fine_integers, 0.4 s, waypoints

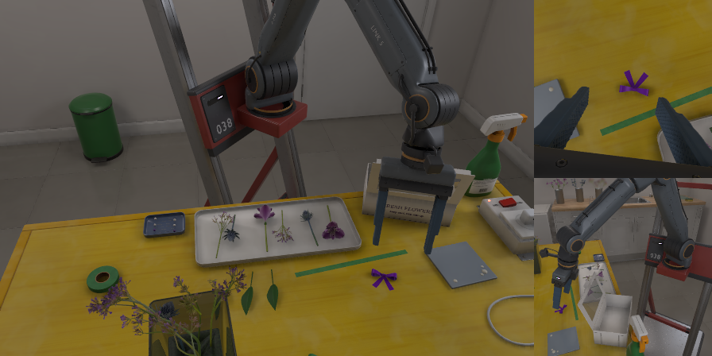R 609 -314 90, 11 -26 -96, -93 -38 0, 88. Camera 744 -954 707, -47 64 -61, 81 59 0
60856,-31354,9042,24622,-16555,3545,8798

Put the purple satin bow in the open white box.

59975,-32905,6198,24634,-16539,3561,8098
